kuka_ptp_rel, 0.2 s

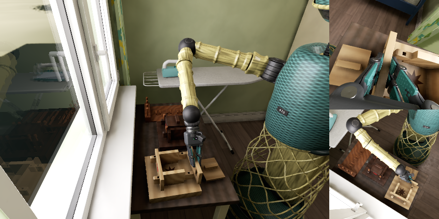R joints 104 40 59 116 96 34 -10, 667 -3 845, 10 52 -85, 98 -19 0, 16. Torso joints 604. Camera 1026 526 1557, -29 -78 -55, -94 35 1

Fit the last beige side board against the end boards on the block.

PTP_REL {A1 -0.69, A2 -0.10, A3 0.21, A4 -0.81, A5 0.44, A6 -0.32, A7 -1.24}
GRIP(0.0)
